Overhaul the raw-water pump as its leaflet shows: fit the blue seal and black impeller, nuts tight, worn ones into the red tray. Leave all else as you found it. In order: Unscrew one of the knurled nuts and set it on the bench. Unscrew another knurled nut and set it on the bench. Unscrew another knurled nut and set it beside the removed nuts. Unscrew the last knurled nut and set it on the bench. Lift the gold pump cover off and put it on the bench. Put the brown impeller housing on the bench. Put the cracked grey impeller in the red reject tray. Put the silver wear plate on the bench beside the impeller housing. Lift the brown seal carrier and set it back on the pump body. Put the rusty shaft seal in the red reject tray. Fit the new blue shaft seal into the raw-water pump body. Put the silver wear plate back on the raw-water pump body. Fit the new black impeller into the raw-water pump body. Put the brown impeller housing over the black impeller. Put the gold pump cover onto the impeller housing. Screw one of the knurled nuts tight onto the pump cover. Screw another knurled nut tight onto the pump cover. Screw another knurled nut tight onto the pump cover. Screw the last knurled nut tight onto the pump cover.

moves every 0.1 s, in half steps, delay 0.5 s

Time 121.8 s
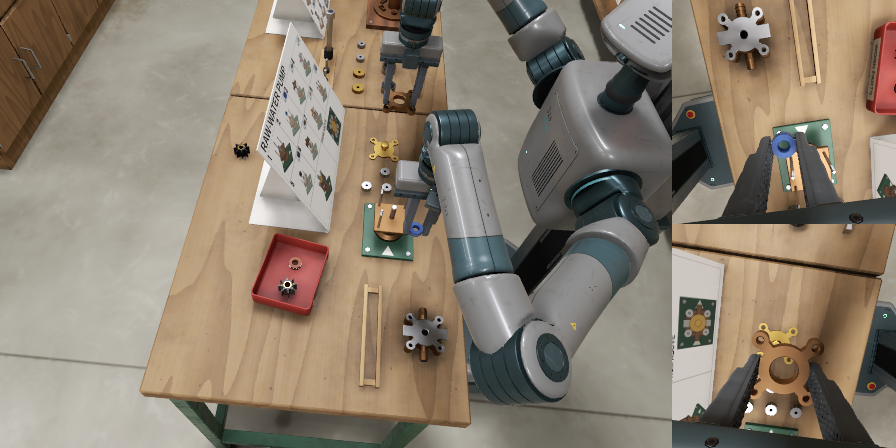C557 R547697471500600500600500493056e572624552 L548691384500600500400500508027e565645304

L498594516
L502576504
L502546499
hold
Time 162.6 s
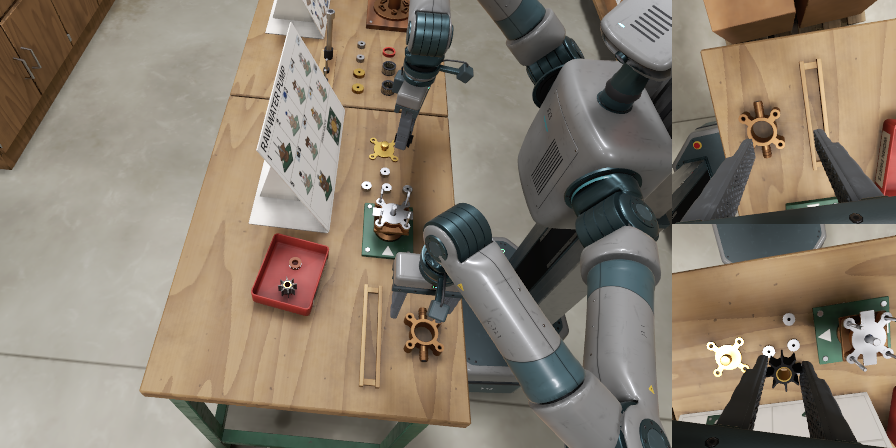C557 R547692433500600500468500405038e559614516 L549704335500600500400500507069e602663274

R492582430499478503500 L519550509
R496598458498482501500
R500592485496488502500 L504506505
R501574497
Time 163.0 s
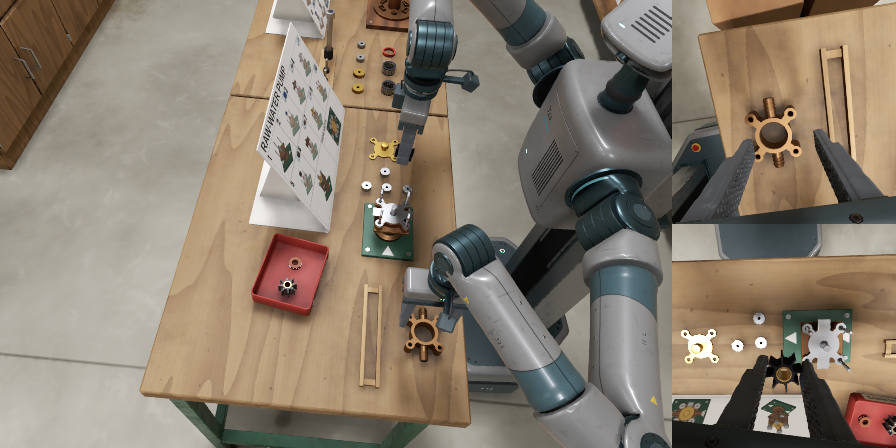C557 R544688412501600501481501402038e556615496 L557722337500600500400500506069e607670271

R503546501
hold
R503506501500498500500
hold
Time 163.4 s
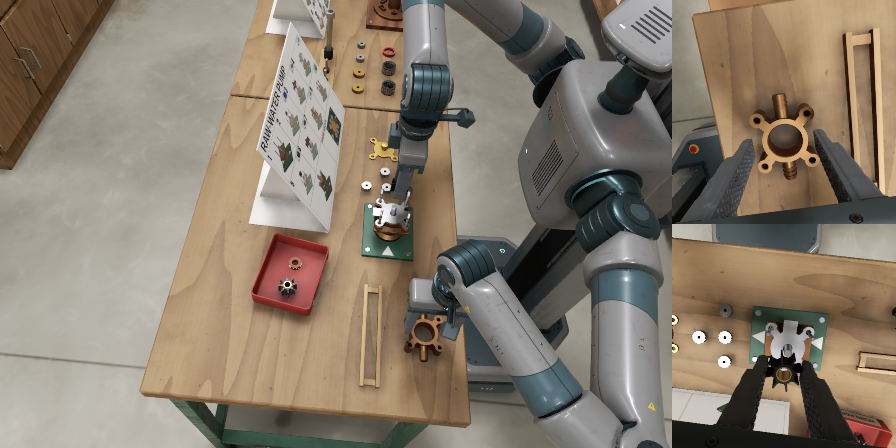C557 R543701403500600501492501400038e551623486 L559728338500600500400500506069e609672271

hold
hold
R502500504 L501510502
R502502504500502500500 L499522503
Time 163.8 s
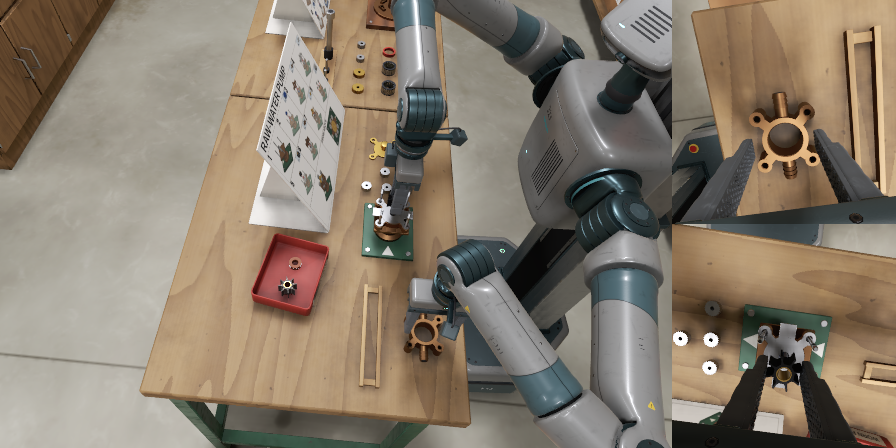C557 R543708403500600500493500400038e549625486 L559728338500600500400500506069e609672271

R501508502 L498534501
R501514502 L499536503
R503526501 L501530502
R503536501 L503518501
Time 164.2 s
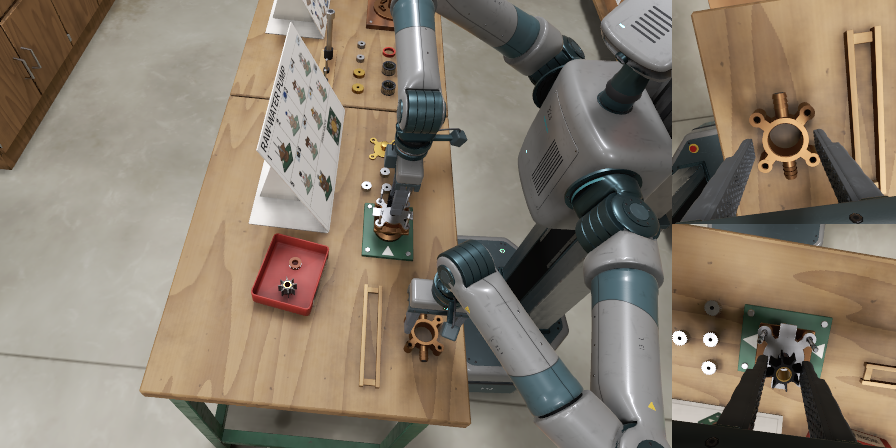C557 R543709403500600500494500400038e549625486 L559729338500600500400500506069e609672271

R503534503 L503508501
R502526504
hold
hold
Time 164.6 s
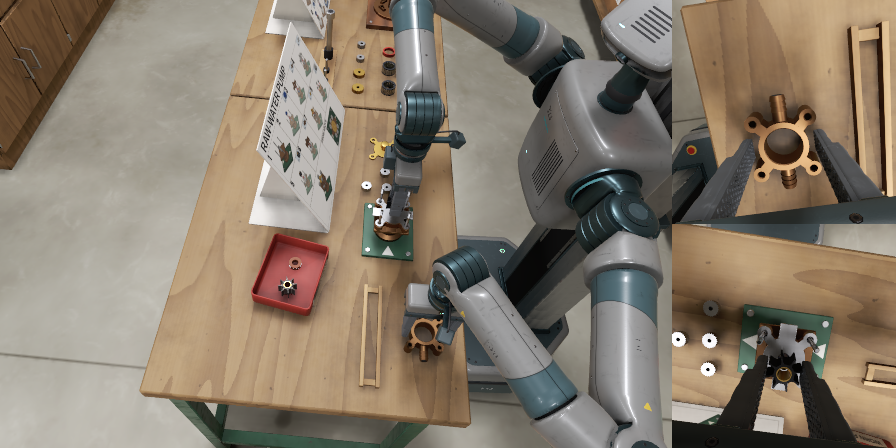C557 R543711403500600500493500400038e548627486 L558734338500600500400500506069e609674271

R503502501 L501498502500500500460
L501498502500500500460
L501498502500500500460
L501498502500500500490
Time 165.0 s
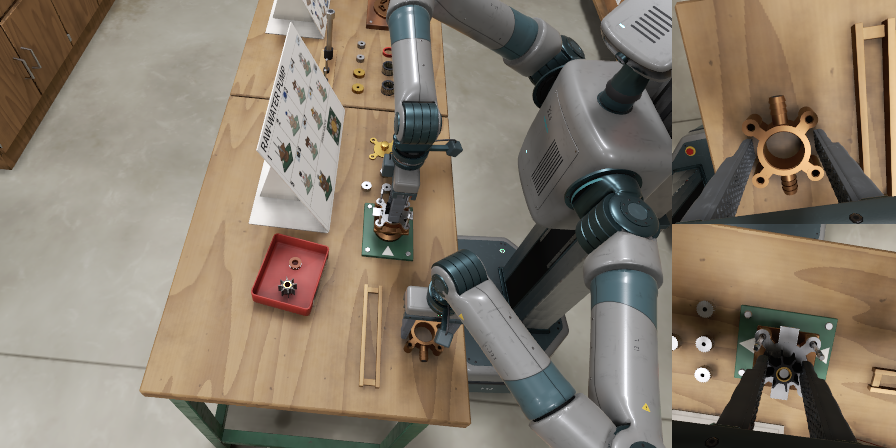C557 R543716403500600500493500400038e547629486 L558736338500600500400500506069e609674271

L501498502500500500490
L501498502500500500490
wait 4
R503502501500500500510
hold
hold
hold
R501484502e506488498 L503484501e498488501
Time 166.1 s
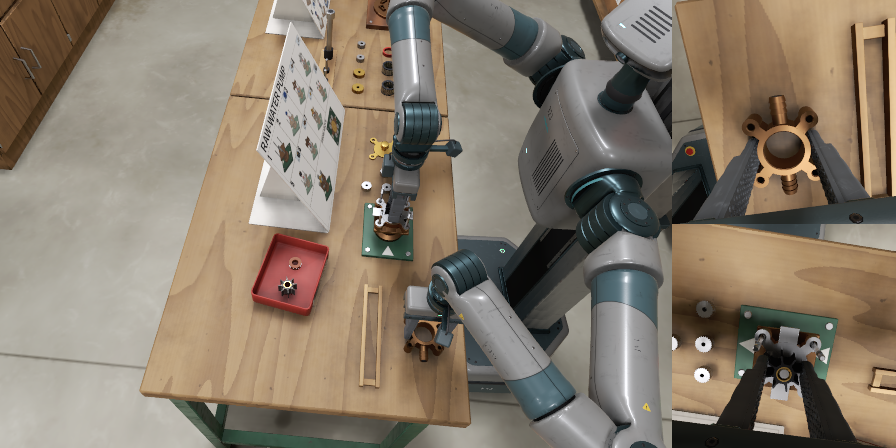C557 R543716403500600500493500400038e547629486 L558736338500600500400500506056e609674271

R501458502 L503458501
R501428502 L501426508
R503408503 L499398524
R504394516500500500487 L493382546
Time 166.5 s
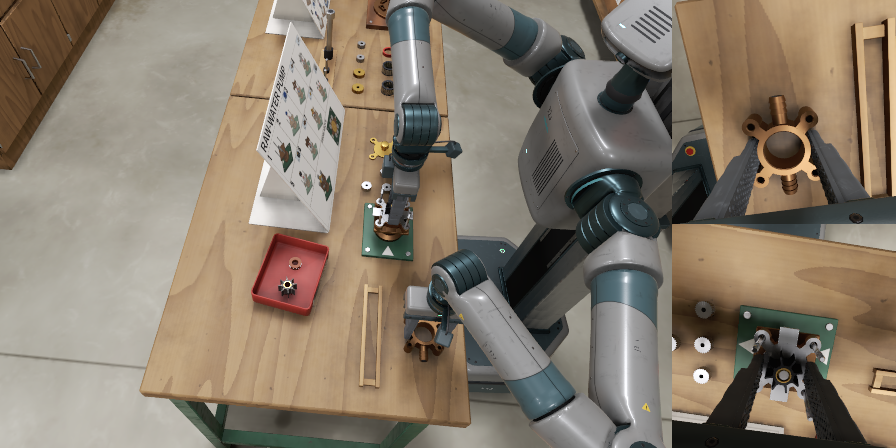C557 R543716403500600500493500400048e547629485 L558736338500600500400500506056e609674271

R503388533 L486384571
R502398562 L482394592e403434553
R505426595 L479404606e395430565
R506464623 L478412613e395428576
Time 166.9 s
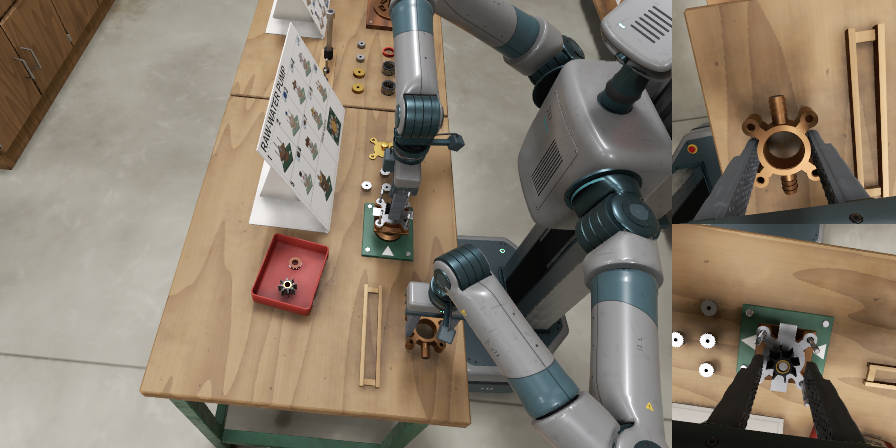C557 R543707402500600500493500400048e550624486 L558727339500600500400500506056e607671271

R507496638 L477418618e398430583
R506522640 L476426620e403432590
R507542636 L476438625e406436597
R505556632 L476452629e409444605
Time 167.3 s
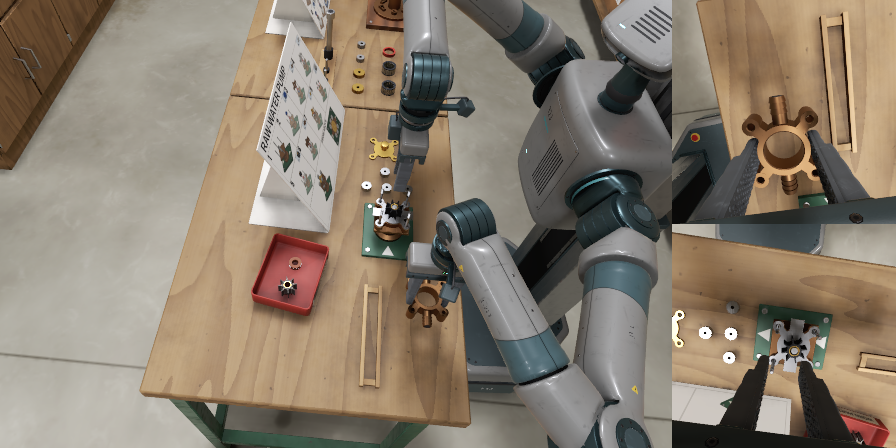C557 R543690413500600500493500400035e554617495 L554708354500600500400500506056e592660279

R506564630 L475468634e412454610
R505572626 L475488632e417466613
R508578622 L476508629e422480610
R505588611 L479528606e436496591
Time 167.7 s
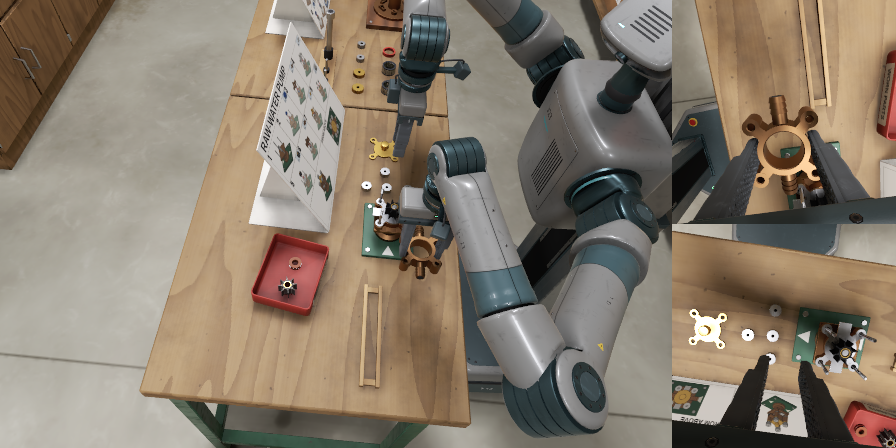C557 R543694436500600500493500400035e557618517 L550697374500600500400500506056e576649293

R505600595 L487542573e454514560
R506606571 L494540537e473520529
R505600543 Le487516510
R505576522 L503508501
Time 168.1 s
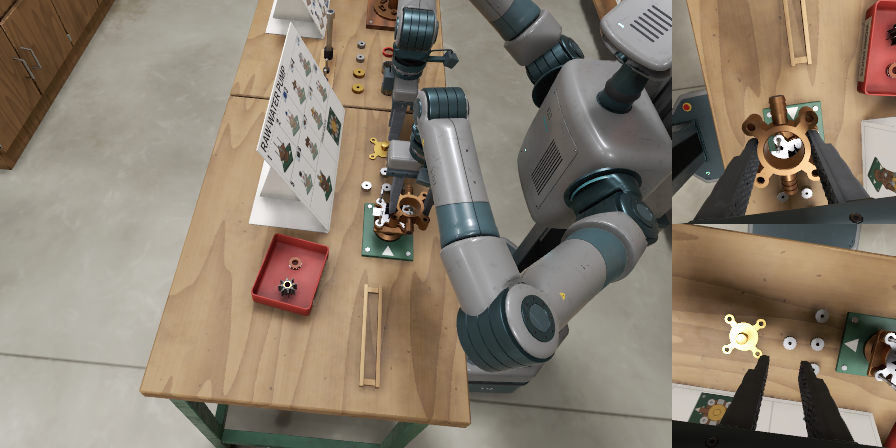C557 R543704454500600500493500400035e559627537 L545695393500600500400500506056e561642312

R504544509
R503518503
hold
hold
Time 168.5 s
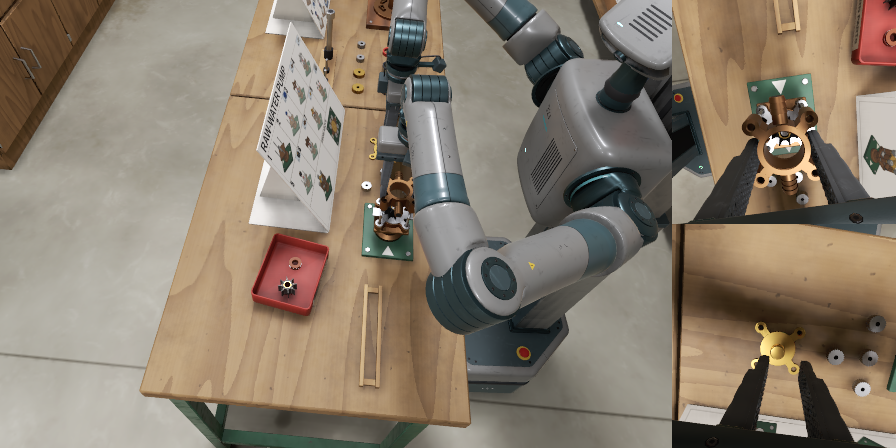C557 R543723468500600500493500400035e561637549 L543702403500600500400500506056e555644319

hold
hold
hold
L501496497
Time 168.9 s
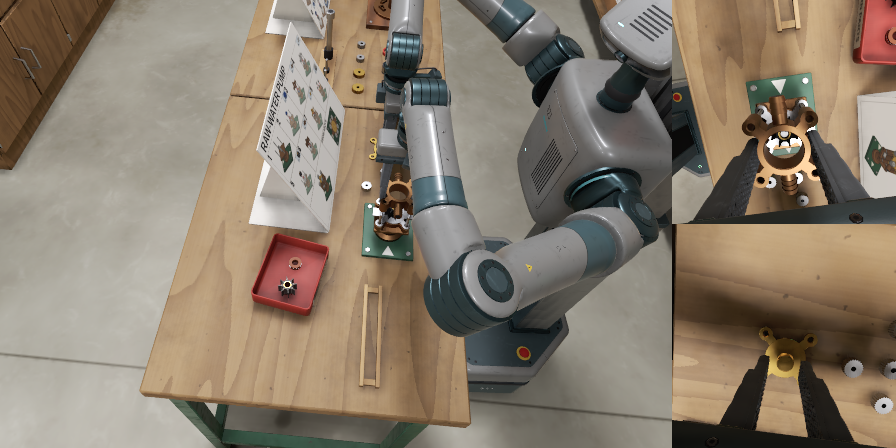C557 R544727469500600500493500400035e560641550 L543703403500600500400500506056e555644319

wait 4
R502510499 L503496501
R502524499 L503498503
R504534498 L503504503
R504536498 L503510501
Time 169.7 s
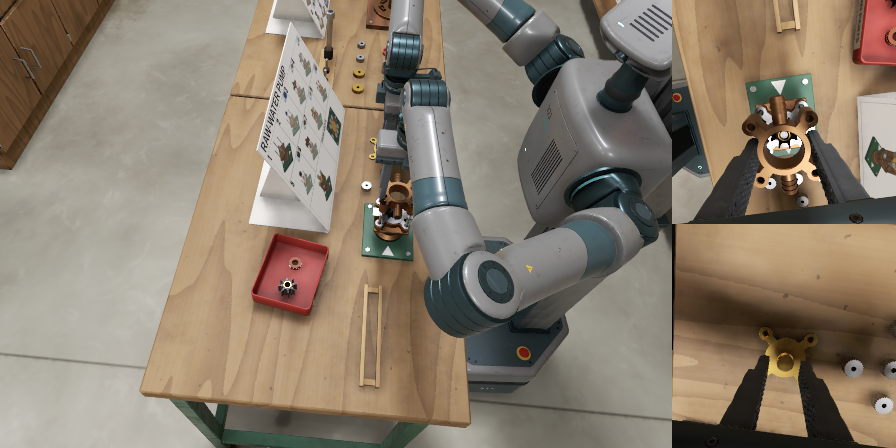C557 R544727469500600500493500400035e560641550 L543703402500600500400500506056e555644319

R502528499 L503526501
R502520499 L504540500
L504550500
L502552499e492530497
L502540499e493526499
